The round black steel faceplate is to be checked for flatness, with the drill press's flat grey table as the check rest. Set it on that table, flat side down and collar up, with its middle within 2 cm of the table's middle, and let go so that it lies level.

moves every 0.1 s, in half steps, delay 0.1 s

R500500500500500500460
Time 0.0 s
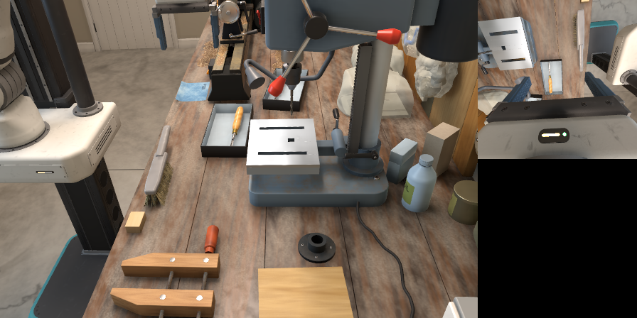C537 R471587469500600500400500507110e379515479

R505504494496498499460
R510512485493496496460
R521526470484492494460
R530538457477488490467
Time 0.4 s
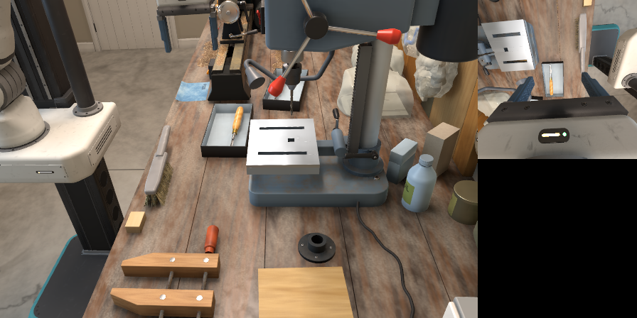C537 R472588467502600497400502505092e379515479

R537546445471484488500
R541548438468482488500
R541548432466480487500
R542548428468476488500
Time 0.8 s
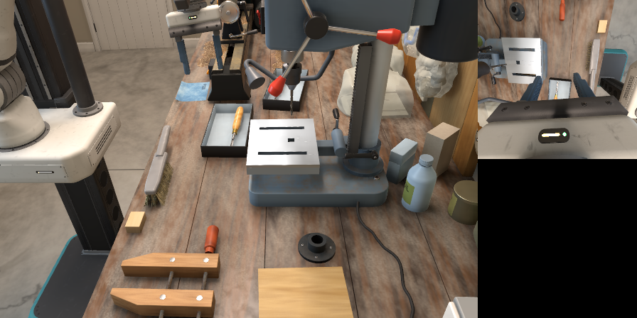C537 R480597456511597477401509493064e383517479

R542550428469474489500
R543548426469474489500
R544550427471472491500
R543550429474470491500
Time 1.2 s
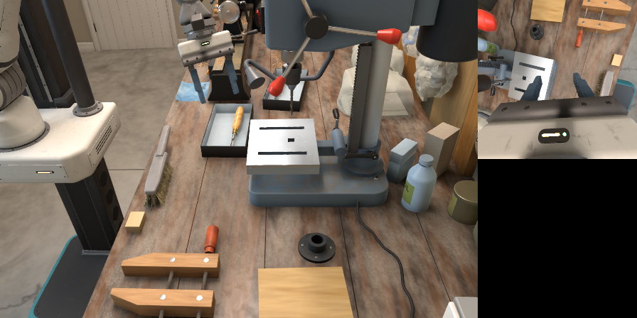C537 R488607441523589460405513473064e389520477

R545552430475468492500
R546552431477466493500
R545554436480464493500
R544556437483464496500
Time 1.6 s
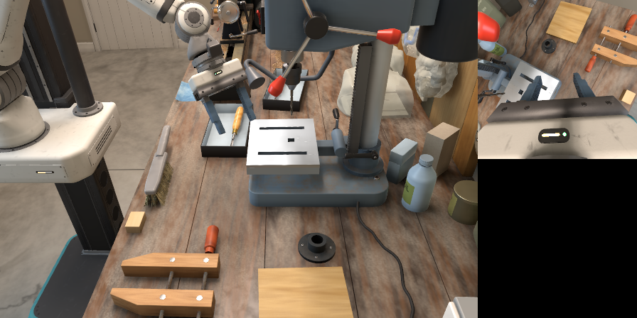C537 R497618427537580453414511450064e395525472

R545558439485462495500
R547558440485462495500
R546560444488462495500
R544560446491460495500
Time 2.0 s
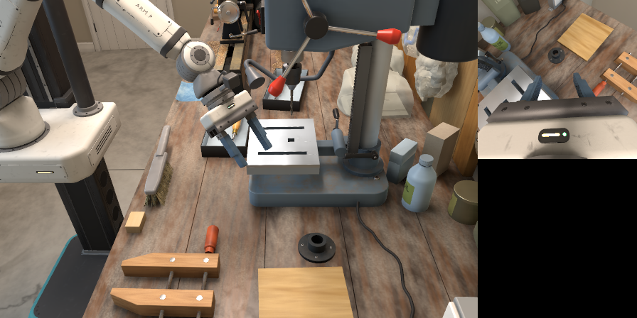C537 R507630415551574456430507429064e403532465

R546560447491460495500
R543560447491460495500
R540556450493462496500
R538550451494462495500
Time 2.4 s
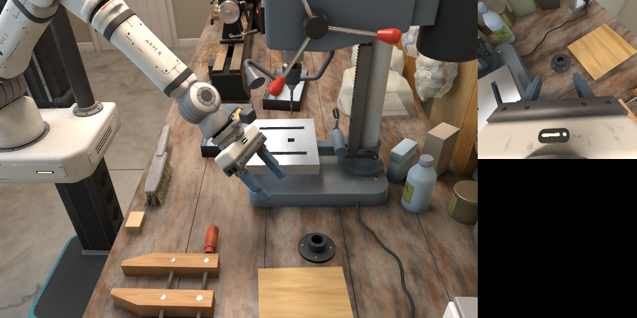C537 R515642405564570468453503412064e410542454

R534544455495466496500
R528536461495472496500
R522526471497480497500
R514518481497486497500
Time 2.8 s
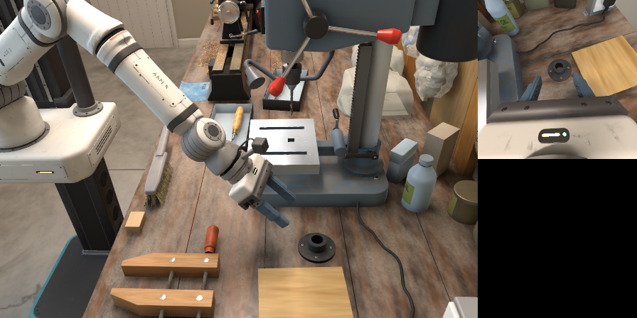C537 R522651397571568481473501404064e415554444

R508510488498492499500
hold
hold
hold
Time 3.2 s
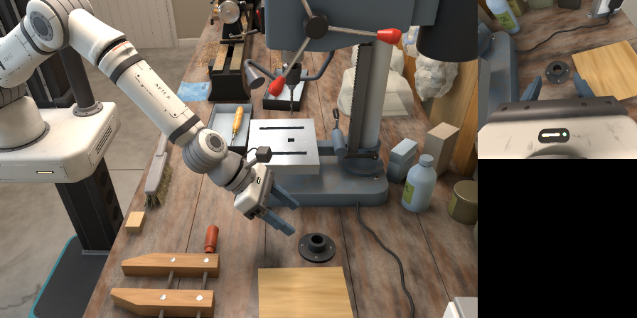C537 R523653394572567484478500402064e416558440

R508508499
R518520497
R531536495
R539540492
R540544490
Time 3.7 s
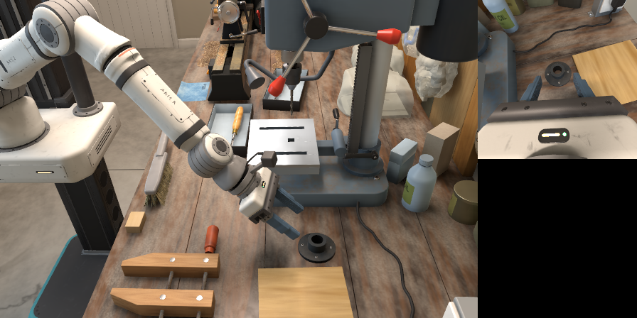C537 R526657394572567484478500402064e418562440

R539540492
R532534493
R525526495498500499492
R520518496
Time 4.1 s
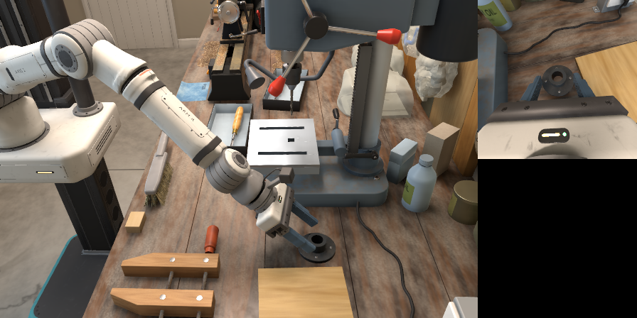C537 R534665392572567484478500402064e423574439

R513512498
R507504498500500500500
R503502500
hold
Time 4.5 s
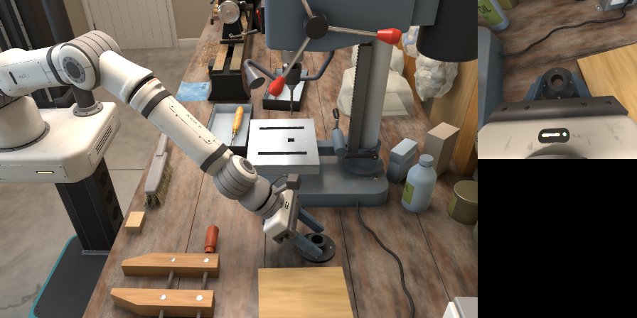C537 R537668392573567484478500402056e425579438

hold
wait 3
R500500500500500500460
R500500500500500500460
R500500500500500500460
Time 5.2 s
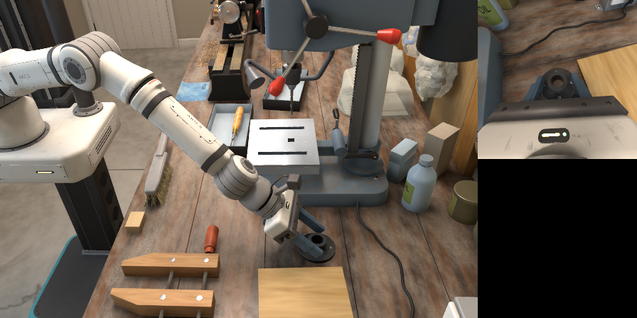C537 R537668392573567484478500402056e425579438

hold
R499498502500500500460
R499498502500500500490
R500498500500500500490
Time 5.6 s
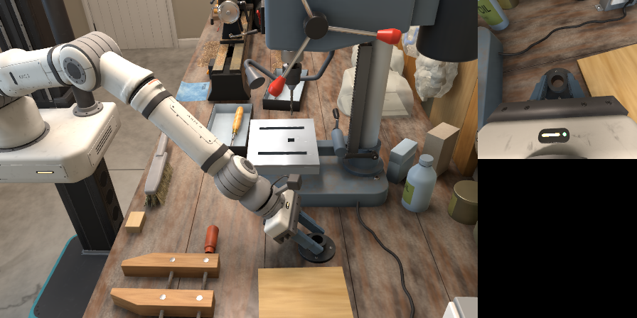C537 R537668392573567484478500402040e425579438

R500498500500500500490
R499490502
R497476503
R494452510
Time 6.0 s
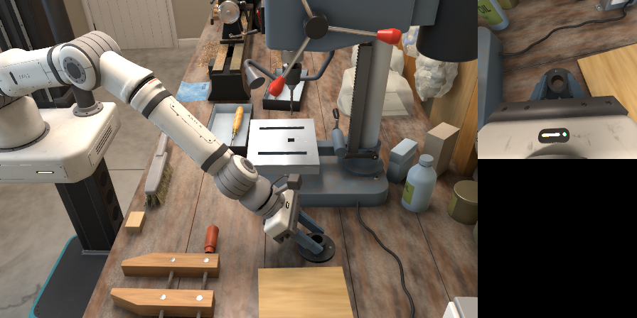C537 R537668392572567484478500402040e425579438

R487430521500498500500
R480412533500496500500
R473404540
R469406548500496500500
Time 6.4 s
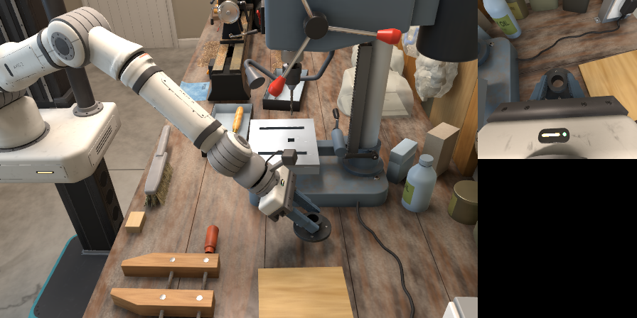C537 R534654396573567485480500402040e422568441

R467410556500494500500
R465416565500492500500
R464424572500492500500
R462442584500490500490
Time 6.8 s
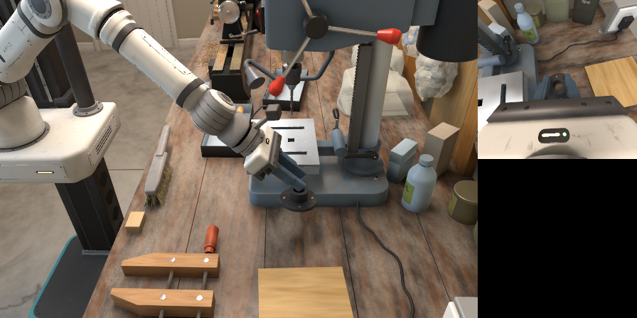C537 R528636408573567488484500401030e414550448

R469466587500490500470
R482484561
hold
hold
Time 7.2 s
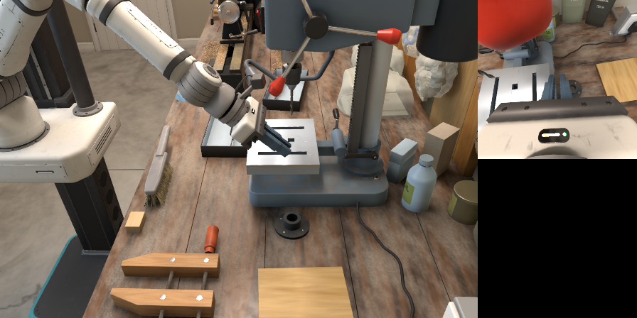C537 R522629422574567491488499401006e407539456

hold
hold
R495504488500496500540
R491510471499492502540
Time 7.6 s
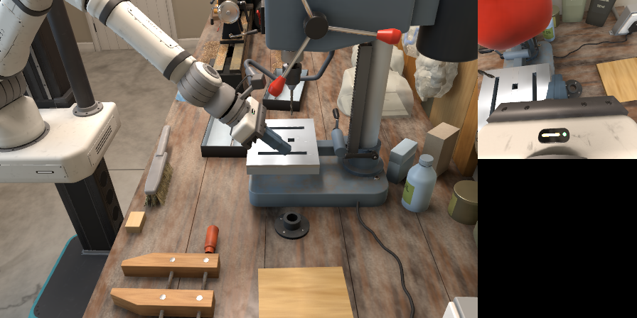C537 R522629422574567491489500401000e407538456

R484522452499486504540
R482534442498478506540
R480550440499472507540
R482560450499468507540
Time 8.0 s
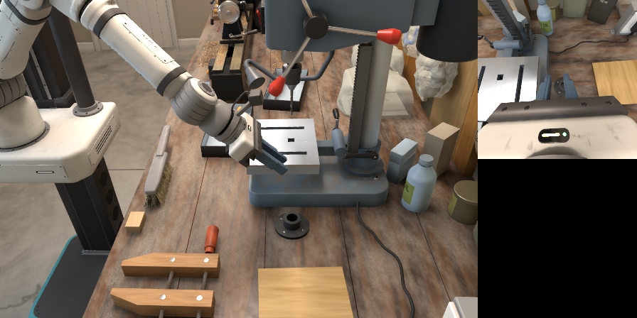C537 R519635412572569499501498400028e408542450

R485564468501468508500
R489562482501472508500
R491554492500476506500
R494544498502480504500
